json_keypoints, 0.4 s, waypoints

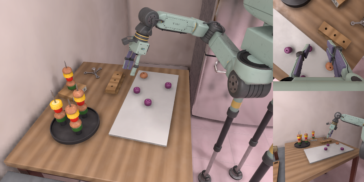R 625 -286 124, 37 10 -93, 25 -97 0, 52. Base. Camera 730 498 613, -13 -77 -62, -98 18 -2
{"arm": {"points": [580.5, -297.7, 235.0, 615.6, -251.3, 124.0, 633.4, -321.2, 123.8]}, "base": [0.0, 0.0, 0.000]}

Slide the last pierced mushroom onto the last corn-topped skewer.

{"arm": {"points": [497.1, -374.7, 181.0, 534.7, -331.6, 69.4, 546.6, -402.8, 69.3]}, "base": [0.1, 0.0, 0.000]}
